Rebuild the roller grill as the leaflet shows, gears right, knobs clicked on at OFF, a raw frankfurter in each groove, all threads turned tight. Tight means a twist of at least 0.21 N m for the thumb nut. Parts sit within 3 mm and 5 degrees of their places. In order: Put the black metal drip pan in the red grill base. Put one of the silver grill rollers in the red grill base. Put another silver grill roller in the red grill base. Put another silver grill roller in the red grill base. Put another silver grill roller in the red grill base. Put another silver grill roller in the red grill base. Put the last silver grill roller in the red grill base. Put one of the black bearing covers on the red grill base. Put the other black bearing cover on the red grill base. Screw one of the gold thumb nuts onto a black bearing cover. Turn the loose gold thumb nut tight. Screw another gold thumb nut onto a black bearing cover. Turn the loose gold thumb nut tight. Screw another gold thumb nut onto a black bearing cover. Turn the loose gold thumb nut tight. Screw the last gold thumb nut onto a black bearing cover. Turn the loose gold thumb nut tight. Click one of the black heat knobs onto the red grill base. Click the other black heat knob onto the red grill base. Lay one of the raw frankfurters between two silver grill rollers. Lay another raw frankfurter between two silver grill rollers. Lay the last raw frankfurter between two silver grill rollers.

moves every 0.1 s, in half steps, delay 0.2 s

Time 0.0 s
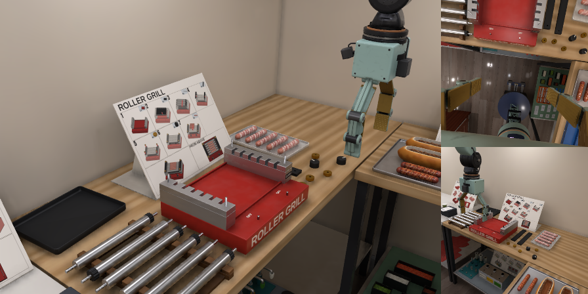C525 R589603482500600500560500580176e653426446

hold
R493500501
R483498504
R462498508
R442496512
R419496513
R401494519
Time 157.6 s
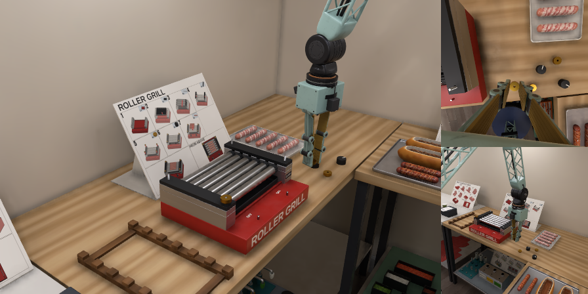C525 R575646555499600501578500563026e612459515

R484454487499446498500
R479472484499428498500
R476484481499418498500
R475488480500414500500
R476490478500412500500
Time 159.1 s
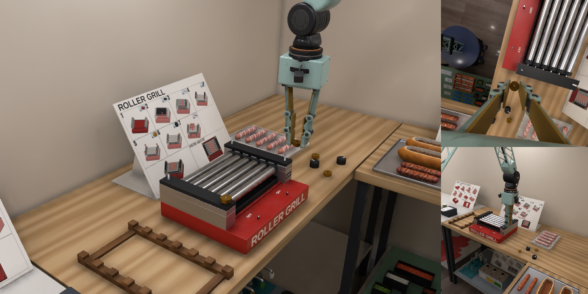C525 R560627541500600500412500548026e613446496

R475492480498414501500
R476494478498414501500
R479498481500420500500
R483506486498436501500
R487514488498452501500
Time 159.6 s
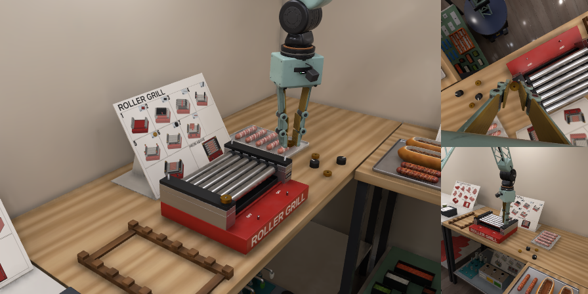C525 R553624535500600500407500463026e610446492

R492518494498472501500
R496516495501486502500
hold
R500502500
hold
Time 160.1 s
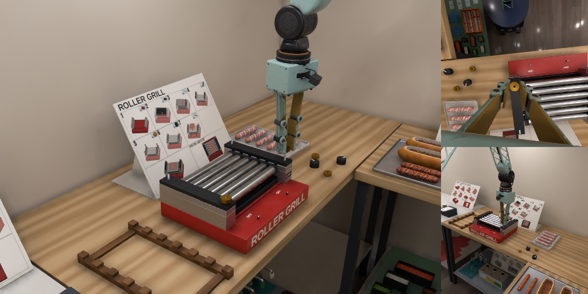C525 R551627533500600500423500437026e607448491

hold
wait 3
R500502500
hold
R500506500
R502508499
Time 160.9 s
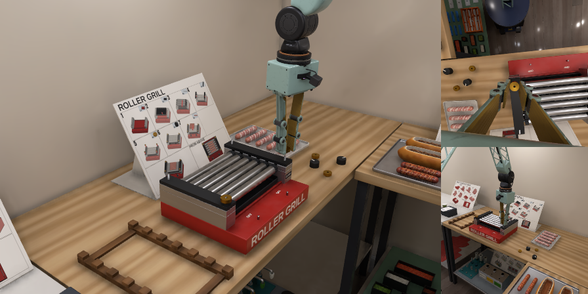C525 R550628533500600500423500437026e607448491

R502510499
R500510500
R500510500
R500512500
R500510500
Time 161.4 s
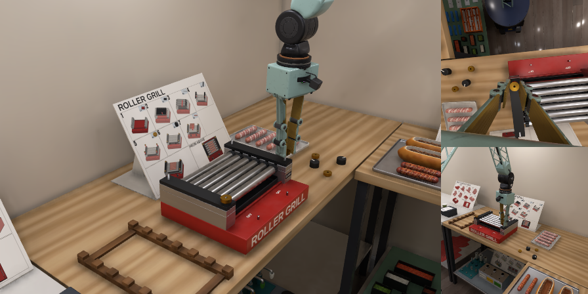C525 R551630533500600500423500437026e606449492

R500510500500498500500
R500510500
R500512500
R500510500
R500500500
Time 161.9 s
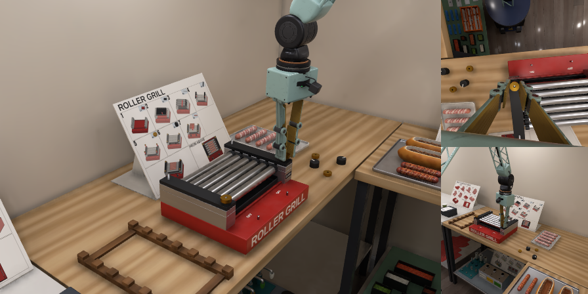C525 R551633533500600500423500436026e604451493

hold
hold
hold
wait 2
R500500500500536500500
R500500500500570500500
